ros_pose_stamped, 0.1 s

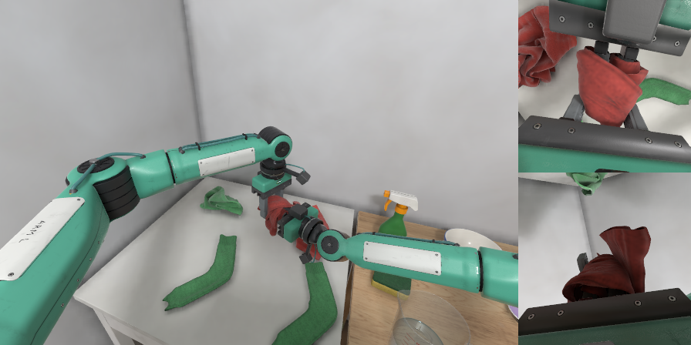R 701 99 969, 58 82 1, -82 58 -4, 9. L 701 102 954, 0 1 -100, -82 57 1, 48. Base. Head 12 30. Camera 145 19 1405, 84 18 -50, 21 -98 0
right_pose: {position: {x: 0.7010, y: 0.0989, z: 0.9693}, orientation: {x: -0.336, y: 0.620, z: 0.314, w: 0.636}}
right_gripper: {position: 0.0089}
left_pose: {position: {x: 0.7007, y: 0.1022, z: 0.9543}, orientation: {x: -0.461, y: 0.887, z: 0.005, w: 0.002}}
left_gripper: {position: 0.0483}
base: {forward: 0.0000, left: 0.0000, turn_left: 0.000}
head: {pan: 0.210, tilt: 0.523}

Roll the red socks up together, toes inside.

right_pose: {position: {x: 0.6997, y: 0.0972, z: 0.9690}, orientation: {x: -0.336, y: 0.620, z: 0.314, w: 0.636}}
right_gripper: {position: 0.0100}
left_pose: {position: {x: 0.7011, y: 0.1022, z: 0.9540}, orientation: {x: -0.461, y: 0.887, z: 0.005, w: 0.003}}
left_gripper: {position: 0.0474}
head: {pan: 0.210, tilt: 0.525}
